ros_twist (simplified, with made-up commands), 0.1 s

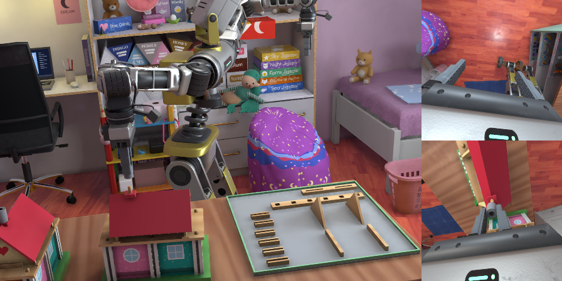R 11 -712 1103, 0 0 -100, 28 -96 0, 22. L 362 420 1151, 0 0 -100, 0 -100 0, 110. Base. Camera 518 -1765 1608, -25 90 -36, 97 24 -6

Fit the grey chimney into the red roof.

right_twist: {linear: {x: -0.006, y: 0.005, z: -0.024}, angular: {x: 0.00, y: 0.00, z: 0.00}}
right_gripper: {position: 0.000}
left_twist: {linear: {x: 0.000, y: 0.000, z: 0.000}, angular: {x: 0.00, y: 0.00, z: 0.00}}
left_gripper: {position: 0.110}
cmd_vel: {linear: {x: 0.000, y: 0.000}, angular: {z: 0.00}}
